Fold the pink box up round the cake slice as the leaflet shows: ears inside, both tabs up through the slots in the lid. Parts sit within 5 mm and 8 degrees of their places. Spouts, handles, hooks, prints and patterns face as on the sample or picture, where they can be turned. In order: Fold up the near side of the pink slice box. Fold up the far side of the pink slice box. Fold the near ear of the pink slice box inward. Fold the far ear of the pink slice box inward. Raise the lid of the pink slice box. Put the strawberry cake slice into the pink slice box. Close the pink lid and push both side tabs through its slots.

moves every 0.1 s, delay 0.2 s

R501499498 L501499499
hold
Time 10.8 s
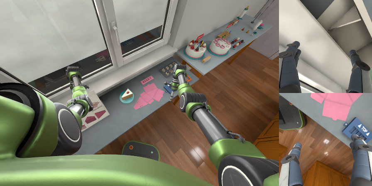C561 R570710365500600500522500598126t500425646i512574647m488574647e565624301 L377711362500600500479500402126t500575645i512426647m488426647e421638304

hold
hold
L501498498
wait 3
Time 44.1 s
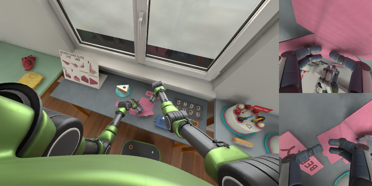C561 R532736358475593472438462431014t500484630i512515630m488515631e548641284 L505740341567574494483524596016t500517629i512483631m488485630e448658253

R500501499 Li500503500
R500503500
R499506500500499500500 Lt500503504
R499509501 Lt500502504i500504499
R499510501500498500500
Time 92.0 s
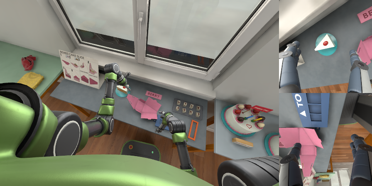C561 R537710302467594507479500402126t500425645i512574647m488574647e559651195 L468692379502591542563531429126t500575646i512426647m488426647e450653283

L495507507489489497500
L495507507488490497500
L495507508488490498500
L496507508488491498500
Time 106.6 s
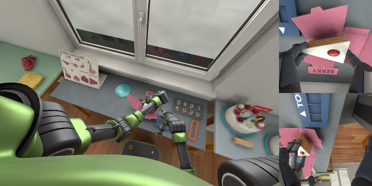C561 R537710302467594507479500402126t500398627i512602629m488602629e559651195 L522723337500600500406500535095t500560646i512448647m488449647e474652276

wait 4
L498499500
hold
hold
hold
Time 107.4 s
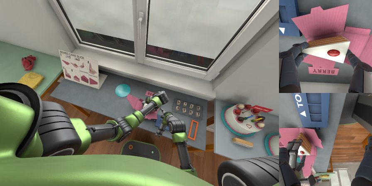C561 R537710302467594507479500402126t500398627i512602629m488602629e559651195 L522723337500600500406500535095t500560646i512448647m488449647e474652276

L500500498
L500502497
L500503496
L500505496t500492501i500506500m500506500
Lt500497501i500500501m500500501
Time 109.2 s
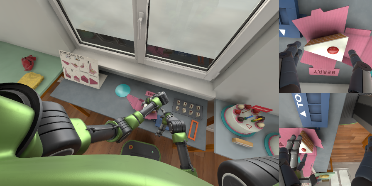C561 R537710303467594507479500402126t500398627i512602629m488602629e559651195 L522723336500600500407500536126t500572646i512429647m488429647e473652276

L480463508499506498500t500496500i500504500m500504500
L470459513499509497500t500497501i500502501m500502501
L459458516498511496500t500498500i500502500m500502500
R500501501t500504503i500495503m500495503 L454459518498511495500t500498500i500502500
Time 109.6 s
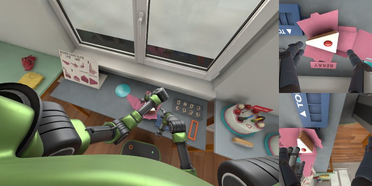C561 R537710303467594507479500402126t500398627i512602629m488602629e559651195 L518711338502600499408502540115t500567646i512435647m488435647e470653274

R506507510500503500500t500502502i500498501m500498501 L449465519497509494500t500495501i500504501m500504501
R513514521500506500500t500503503i500497502m500497502 L446472520496506493500t500500499i500499500m500499500
R520520532500509500500t500502502i500501500m500500499 L443480522495502492500t500496500i500503500m500503500
R522523536500511500500t500505503i500498501m500498501 L440488522495499491500t500502499i500498499m500499499
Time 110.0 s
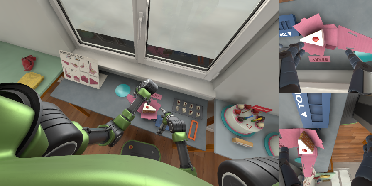C561 R538712305467594508477500403126t500400629i512599631m488599631e559651196 L503698345508600495414509550109t500563647i512438647m488437647e462655272

R520525536501510501500t500497497i500500499m500501499 L439496522494497489500i500499499m500499499
R515525534501509502500t500499499i500497501m500499501 L438502521494495488500
R508525530502507503500t500499499i500499500 L439509521494493487500
R501524527502505504500 L440515520494491486500t500501500
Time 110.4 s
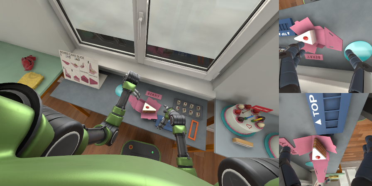C561 R546720317466593512466500406126t500401630i512598631m488598631e556655207 L482694352520597488416523549110t500564646i512437647m488437647e456656272

R494524522503503505500 L444520519493491485500
R490522519503502506500 L451524516493491484500
R490517513503501505500 L466529511493493483500
R493511509502500504500 L482532506493494483500
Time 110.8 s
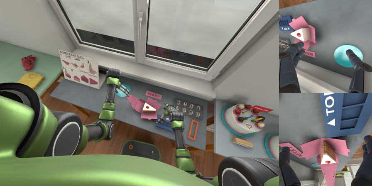C561 R546729326462591516460500408126t500402630i512596632m488598632e555657216 L463699360539591483417542537112t500565646i512436647m488436647e451655276

R496506504 L499535499493497482500
L512536494493498481500
L519537491493499481500
L520535492493499482500
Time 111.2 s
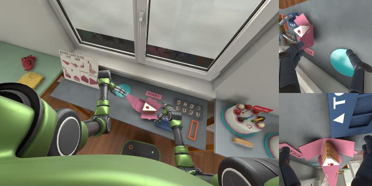C561 R543733329458589518460500408126t500402630i512596632m488597632e556657220 L458711361558578478427562528112t500565646i512436647m488436647e446653282

L516528493495500486500
R500499499 L511519495497500490500
L506510497499500494500
hold
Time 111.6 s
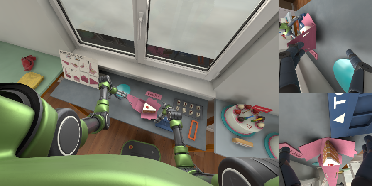C561 R543733330458589518460500408126t500402630i512596632m488597632e556657221 L464722359573563472441578522112t500565646i512436647m488436647e444652287

L501500499
hold
hold
hold
hold
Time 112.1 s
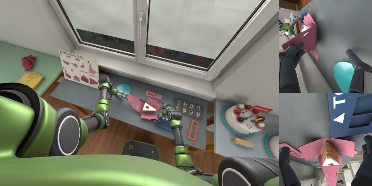C561 R543733329458589518460500408126t500402630i512596632m488597632e556657221 L465724359575560472444580521112t500565646i512436647m488436647e444651288

L501500499
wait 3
L498496500500500502500
L496492500501500504500
L492485502503500508500
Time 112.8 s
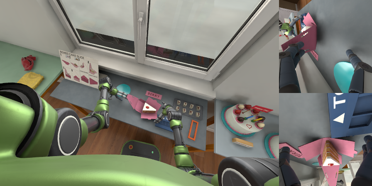C561 R543733329458589518460500408126t500402630i512596632m488597632e556657221 L465724359575560472444580521112t500565646i512436647m488436647e444651288

L489479503504500510500
L487474504505500513500
L485471504505500514500
L485470505505500515500
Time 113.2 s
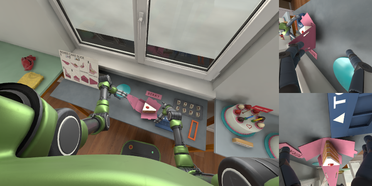C561 R543733329458589518460500408126t500402630i512596632m488597632e556657221 L462719360569568474437574524112t500565646i512436647m488436647e445652286

L486471504505500514500
L490472503505501514500
L495473501506502514500
L506475497506504513500
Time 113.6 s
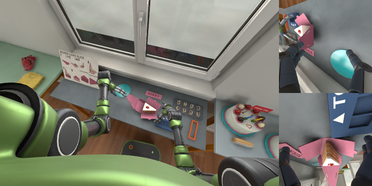C561 R543733329458589518460500408126t500402630i512596632m488597632e556657221 L457709362556580479425560528112t500565646i512436647m488436647e446653283

L518477492506505512500
L530479488505507512500
L538480485505508512500
L541482484505510511500
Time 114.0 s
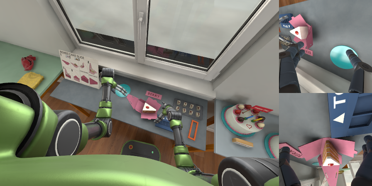C561 R543733329458589518460500408126t500402630i512596632m488597632e556657221 L459701361542589483418545535112t500565646i512436647m488436647e448654279

L542483484505510510500t500496500i500504500m500504500
L540487485505512509500t500488500i500512500m500512500
L539490486505513508500i500512500m500512500
L536496487505515506500t500489500i500512500m500512500
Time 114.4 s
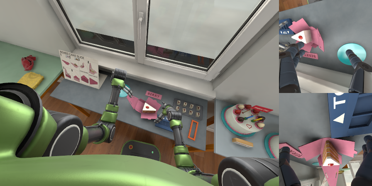C561 R543733330458589518460500408126t500402630i512596632m488597632e556657221 L472695356527595485417531547108t500563646i512438647m488438647e452656274

L534501488504517505500t500489499i500512498m500512498
L532505489504519504500t500489496i500511496m500511496
L530507489504520503500t500497500i500503500m500503500
L529509489504521503500t500497500i500503498m500503498
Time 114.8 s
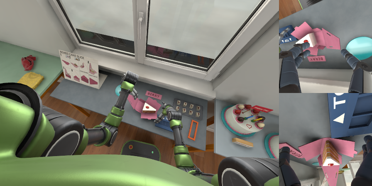C561 R543733330458589518460500408126t500402630i512596632m488597632e556657221 L485694352517598487426521563078t500549645i512454646m488454646e455656271

L529509490504521502500t500497500i500502500m500502500
L529510490503521502500t500492499i500506499m500506499
L529511489503521502500t500498500i500501500m500501500
L529515489503521502500t500496500i500503500m500503500
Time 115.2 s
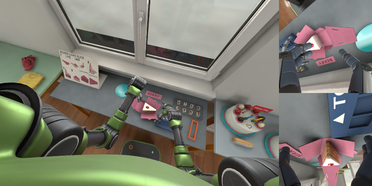C561 R543733330458589518460500408126t500402630i512596632m488597632e556657221 L495697349510599488443515581068t500544644i512458644m488458644e456656268

L528518489503521502500t500501500i500499500m500499500
L528523488502521501500t500497499i500502500m500502500
L527526487502521500500t500495498i500504499m500504499
L527530487501521499500t500494499i500505499m500505499
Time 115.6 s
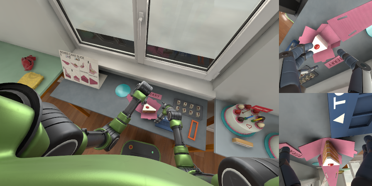C561 R543733330458589518460500408126t500402630i512596632m488597632e556657221 L505703345503599489465511593063t500540644i512460644m488460644e457657267

L526532487501521499500t500495499
L525534488500520499500t500506499i500496499m500496499
L522535489500518500500t500507499
L516535491500513500500
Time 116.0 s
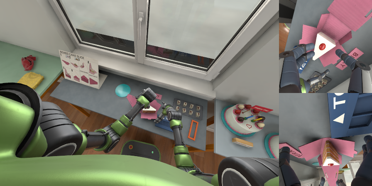C561 R543733330458589518460500408126t500402630i512596632m488597632e556657221 L514714341501599490490510599053t500535643i512465643m488465643e458657265

L511535493501509499500
L505534495i500499500
L502532497
L500526498
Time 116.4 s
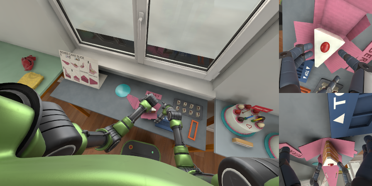C561 R543733330458589518460500408126t500402630i512596632m488597632e555657221 L520726338499599490505510599065t500542642i512460642m488460642e459656266

L499520499500500500500
L499514499
L499510499t500496494i500504494m500504494
L500505500t500495493i500505493m500505493
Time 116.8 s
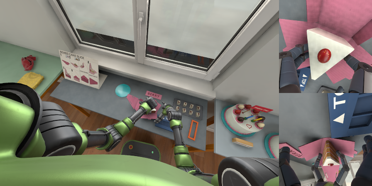C561 R543733330458589518460500408126t500402630i512596632m488597632e556657221 L520735338499599490506510599066t500542642i512459642m488459642e460656266

L500502501t500495493
L500500502t500498500i500501500m500501500
L500500502t500496500i500503500m500503500
L500499502t500494499i500505499m500504499
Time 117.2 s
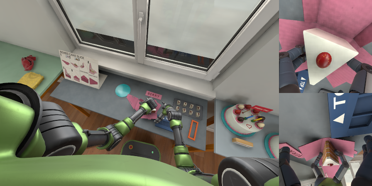C561 R543733330458589518460500408126t500402630i512596632m488597632e556657221 L520737338499600490506510599055t500537635i512464636m488464636e461656267

L499500502t500494498m500505498
hold
Lt500497499i500504499
L500499500m500502499
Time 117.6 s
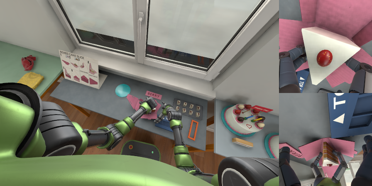C561 R543733330458589518460500408126t500402630i512596632m488597632e556657221 L520737339499600490506510599049t500533635i512466636m488468635e461656268

Lt500498499
Li500503499
Lt500499499m500501499
Li500502499
Lt500500499i500501499m500499500
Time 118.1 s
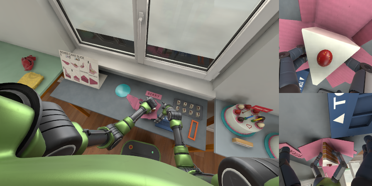C561 R543733330458589518460500408126t500402630i512596632m488597632e556657221 L520737339499600490506510599047t500532634i512467635m488469634e461656268

Lm500499500
L499498499t500501500
L500498499500501500500i500500499
L500498498500502500500t500501500m500499500
L501499498500503500500t500501500
L501499498500504500500i500499500m500498500
L502499498500505500500t500501500
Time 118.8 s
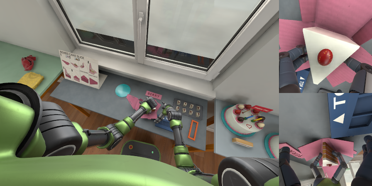C561 R543733330458589518460500408126t500402630i512596632m488597632e556657221 L521737339499600490507510599049t500533634i512467635m488468634e461656268

L502500498500505500500t500501500
Lt500502500i500499500m500498500
L500501498i500499500
hold
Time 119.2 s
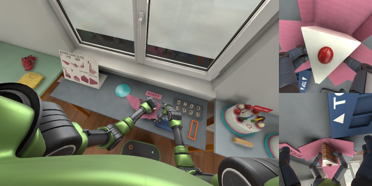C561 R543733330458589518460500408126t500402630i512596632m488597632e556657221 L521737339499600490512510599051t500534634i512466634m488466634e461656268

hold
hold
Lt500505506i500495506m500496506
Lt500509511i500488512m500489512
Lt500520511i500482511m500482511
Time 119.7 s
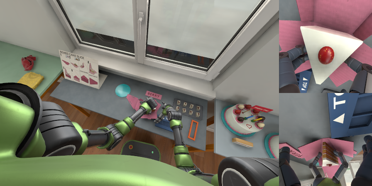C561 R543733330458589518460500408126t500402630i512596632m488597632e556657221 L521737338498599490514510599054t500536634i512466635m488465634e461656268

Lt500524507i500476507m500476507
L499502499t500525503i500482502m500480502
Lt500522499i500485500m500480500
Lt500517498i500489499m500483498
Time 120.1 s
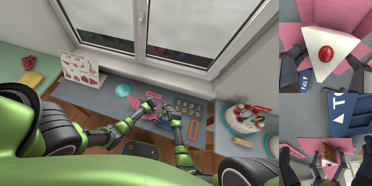C561 R543733330458589518460500408126t500402630i512596632m488597632e556657221 L522736339499600491514509599091t500555646i512446647m488449647e461656268

Li500492499m500484498
Li500498499m500485497
L499500497t500497501i500503500m500497499
L498496497t500490503i500507502m500506501
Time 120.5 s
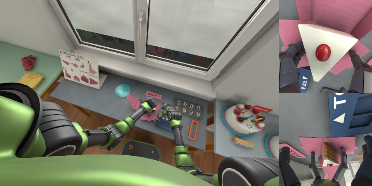C561 R543733330458589518460500408126t500402630i512596632m488597632e556657221 L522736339499599490514510599122t500574645i512432646m488436647e461656268

L499484498t500486504i500509502m500512502
L499472499t500487503
L500463500
L498461500500499500500t500496500i500503500
